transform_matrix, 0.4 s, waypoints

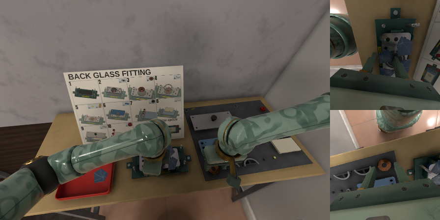R 311 -205 43, 0 0 -100, 1 100 0, 50. L 337 -2 46, 4 -2 -100, 97 -25 4, 47. Base. Head -7 49. Camera 153 -9 546, 66 -8 -75, -12 -99 0
right matrix: -1.000 0.005 -0.004 0.311 0.005 1.000 0.000 -0.205 0.004 0.000 -1.000 0.043; gripper: 0.050
left matrix: 0.250 0.968 0.037 0.337 0.968 -0.250 -0.015 -0.002 -0.006 0.040 -0.999 0.046; gripper: 0.047
base: 0.000 0.000 0.000
head: -0.119 0.849

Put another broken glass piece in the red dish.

left matrix: 0.272 0.961 0.040 0.337 0.962 -0.272 -0.017 -0.002 -0.005 0.043 -0.999 0.040
